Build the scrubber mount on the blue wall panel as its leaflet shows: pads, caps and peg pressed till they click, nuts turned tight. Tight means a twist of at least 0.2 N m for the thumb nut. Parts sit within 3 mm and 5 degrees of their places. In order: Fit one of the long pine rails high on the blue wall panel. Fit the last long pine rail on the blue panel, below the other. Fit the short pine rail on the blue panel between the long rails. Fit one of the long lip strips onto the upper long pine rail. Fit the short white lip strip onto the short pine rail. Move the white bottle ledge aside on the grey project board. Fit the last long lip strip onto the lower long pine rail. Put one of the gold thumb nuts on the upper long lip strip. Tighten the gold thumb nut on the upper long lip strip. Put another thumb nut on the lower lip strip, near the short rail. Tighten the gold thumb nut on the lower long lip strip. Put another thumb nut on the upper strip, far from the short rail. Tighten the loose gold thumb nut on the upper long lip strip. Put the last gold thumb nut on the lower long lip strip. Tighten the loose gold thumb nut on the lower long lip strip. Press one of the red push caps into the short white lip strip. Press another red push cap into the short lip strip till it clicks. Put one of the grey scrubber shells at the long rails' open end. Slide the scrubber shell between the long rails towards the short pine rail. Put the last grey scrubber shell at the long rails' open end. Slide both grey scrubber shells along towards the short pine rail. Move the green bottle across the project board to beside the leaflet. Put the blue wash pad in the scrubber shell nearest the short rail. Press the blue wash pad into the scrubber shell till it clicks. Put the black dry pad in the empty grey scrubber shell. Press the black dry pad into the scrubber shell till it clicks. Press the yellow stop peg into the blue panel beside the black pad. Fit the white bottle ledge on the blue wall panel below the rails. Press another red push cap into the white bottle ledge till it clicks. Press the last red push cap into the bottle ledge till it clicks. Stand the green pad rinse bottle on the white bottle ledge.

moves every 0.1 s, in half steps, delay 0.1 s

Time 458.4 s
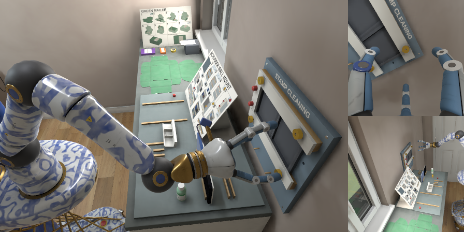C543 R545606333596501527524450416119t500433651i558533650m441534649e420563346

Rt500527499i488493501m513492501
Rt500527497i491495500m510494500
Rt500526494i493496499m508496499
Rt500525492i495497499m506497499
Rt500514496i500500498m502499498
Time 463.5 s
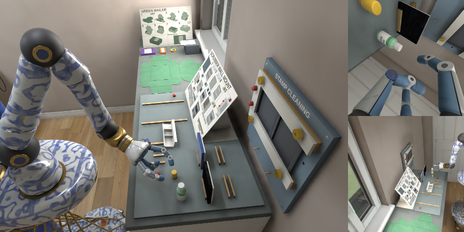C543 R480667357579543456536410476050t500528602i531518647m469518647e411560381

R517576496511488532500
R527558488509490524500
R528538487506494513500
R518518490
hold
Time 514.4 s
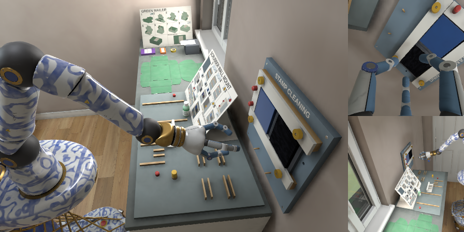C543 R529636359591540504539410520051t500473647i532518647m468518647e410556356

R443534519486496540500t500509497i490494497m510494497
R446534519488494539500t500501500i498499500m502499500
R447536518488492539500t500499500i499499500m501500500
R449540516488492539500
R450540518488492539500
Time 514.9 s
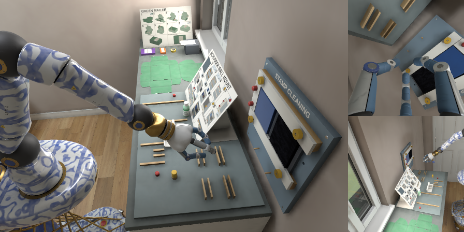C543 R516645363575566503562428531036t500476646i524514646m477513646e404553359

R451542519491492539500
R453544518491490539500
R454546517492490538500
R458546519492490538500
R460550517495490538500
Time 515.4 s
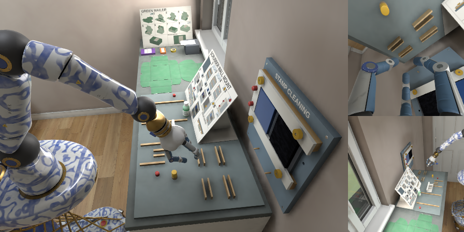C543 R501658368547588501580458543037t500474646i523513646m477514646e407554362

R463552518495488538500
R463558515495488538500
R469562515496488537500
R476566512498490535500
R481568508500490534500
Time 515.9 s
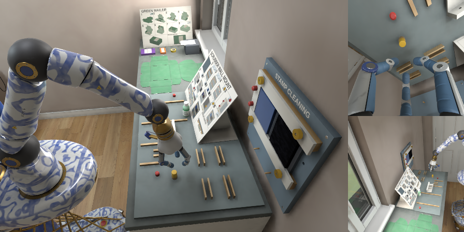C543 R491672372518598500584485552037t500474646i523513646m477514646e416560362

R489560506499492524500
R496548501500496513500
R499526498
hold
R500500500
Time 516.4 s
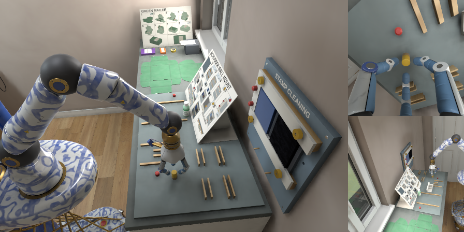C543 R488686374499600501582500557037t500474646i523513646m477514646e428569362

hold
R500502500t500502500i498499500m502499500
R500510500t500504500i496498500m504498500
R500520500t500504500i496498500
R501524502t500504500i496498500m504498500
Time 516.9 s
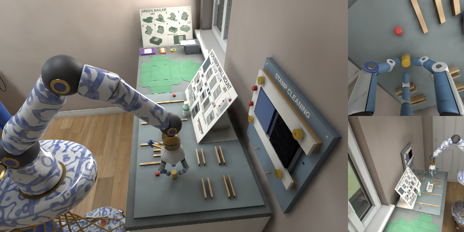C543 R488688374499600501582500557031t500477646i520512646m479512646e429570362

R500522500t500504500i496498500m504498500
R500516500t500504500i496498500m504497500
R500510500t500504500i496498500m504497500
Rt500504500i496498500m504497500
Rt500504500i496497500m504498500
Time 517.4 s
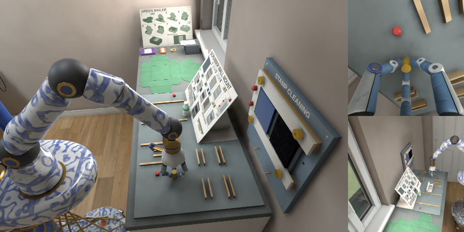C543 R488692374499600501582500557020t500482646i516509647m484509647e431572363

Rt500502499i496498498m504498498
Rt500509495i487493492m513493492
Rt500516491i479488486m521488486
Rt500519490i477487485m523487485
R500496500
R500480500499498498500t500517491i478487486
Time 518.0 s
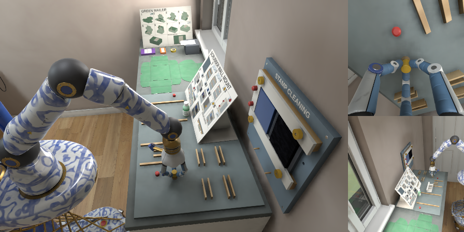C543 R488692374500600501582500557016t500484646i514508646m486508646e431572363

R500460497499498496500
R505442493499494486500
R511430488501488476500
R519426482500486469500
R525430474498484466500
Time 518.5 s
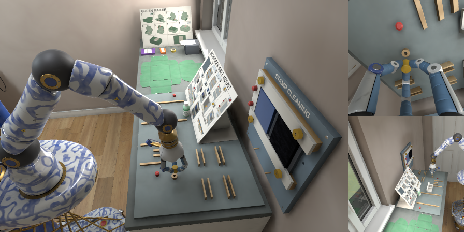C543 R490680373510600500579492561016t500485646i513508646m486508646e423564361

R533436470495484465500
R535440471493484467500
R539444468493484467500
R540448467493484467500
R542450466490484466500
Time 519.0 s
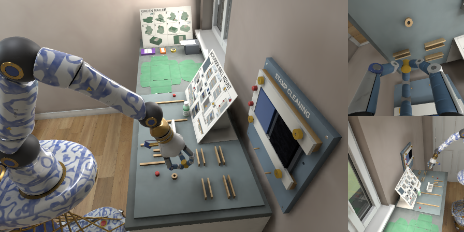C543 R501662364542591500562471573016t500485646i513508646m486508646e409555357

R544452466489484465500
R546454465489484465500
R548458463488484466500
R548458463488486466500
R549460465486486465500
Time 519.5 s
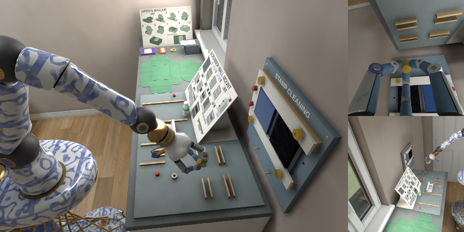C543 R512651356565576500542464583016t500485646i513508646m486508646e406554354

R552462465485486466500
R553464464483486467500
R556464464483488467500
R556466464482488466500
R559468467482488466500i478488486m522486486
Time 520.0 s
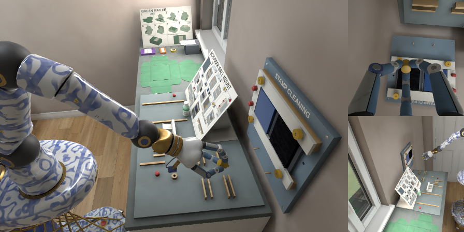C543 R527640346585553501520467592016t500485646i513508646m486508646e409556351

R560470469480488467500
R563472469480490467500
R564474471480490467500e549536481
R566478474480490467500e552544478
R571480476480492467500
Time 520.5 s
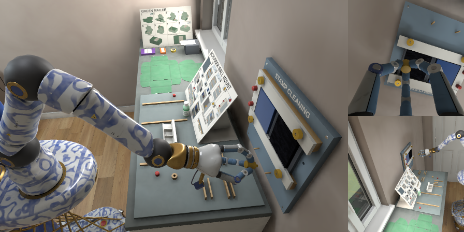C543 R543631338596526504502481598016t500484646i513508646m486508646e420563348

R576484482479492468500
R578488488481494471500
R567496494486496480500
R550500501493498488500
R527500504
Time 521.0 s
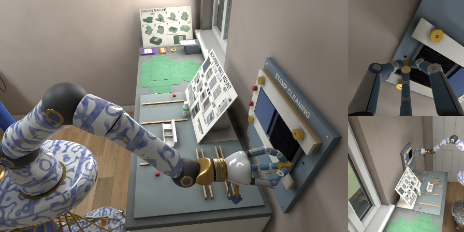C543 R563627334600503508492498600016t500484646i513508646m486508646e435578344

hold
hold
R500500500
hold
R506500498500498500500
R512502498
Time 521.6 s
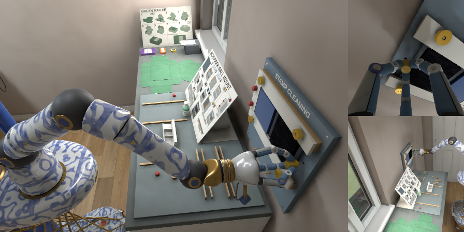C543 R566627334600501508492500600016t500484646i513508646m486508646e437581344

R512502498500498500500
R508498501
R508500501
R508500501
Ri479487486m522487485
